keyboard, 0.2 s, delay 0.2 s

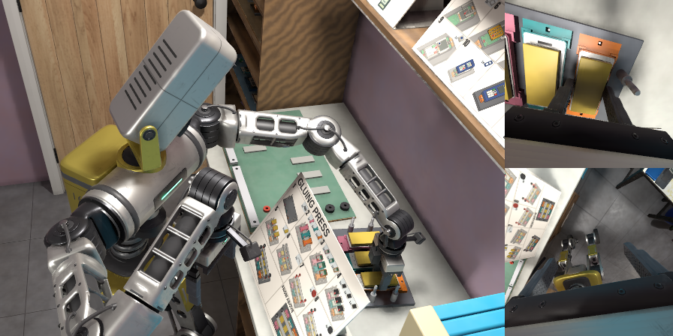R -30 792 606, 0 100 0, -48 0 -88, 110. L 406 1165 898, 0 100 0, 10 0 -99, 50. Base. Camera 1211, 3 66 75, 100 -5 0

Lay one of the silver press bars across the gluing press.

L> r6
